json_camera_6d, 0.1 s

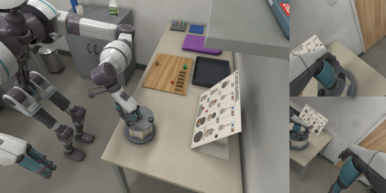R -353 205 505, 2 68 73, 96 19 -20, 119, tips 21 -14 152, 30 130 154, 6 130 155. L -79 109 807, 0 69 72, -90 -32 31, 32, tips 22 -31 153, 34 -84 155, 9 -84 154. Base. Camera 844, -2 -68 -73
{"right": {"position": [-0.353, 0.205, 0.505], "rotation": [0.270, -0.708, 0.653, 0.963, 0.187, -0.195], "gripper": 0.119, "thumb": [0.021, -0.014, 0.152], "index": [0.030, 0.130, 0.154], "middle": [0.006, 0.130, 0.155]}, "left": {"position": [-0.079, 0.109, 0.807], "rotation": [-0.446, 0.649, -0.617, -0.895, -0.322, 0.309], "gripper": 0.032, "thumb": [0.022, -0.031, 0.153], "index": [0.034, -0.084, 0.155], "middle": [0.009, -0.084, 0.154]}, "base": [0.000, 0.000, 0.000]}

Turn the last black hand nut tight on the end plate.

{"right": {"position": [-0.353, 0.205, 0.505], "rotation": [0.269, -0.709, 0.652, 0.963, 0.186, -0.195], "gripper": 0.119, "thumb": [0.021, -0.014, 0.152], "index": [0.030, 0.130, 0.154], "middle": [0.006, 0.130, 0.155]}, "left": {"position": [-0.080, 0.111, 0.807], "rotation": [-0.069, 0.733, -0.677, -0.998, -0.043, 0.055], "gripper": 0.033, "thumb": [0.022, -0.031, 0.153], "index": [0.034, -0.085, 0.155], "middle": [0.009, -0.084, 0.154]}, "base": [0.000, 0.000, 0.000]}
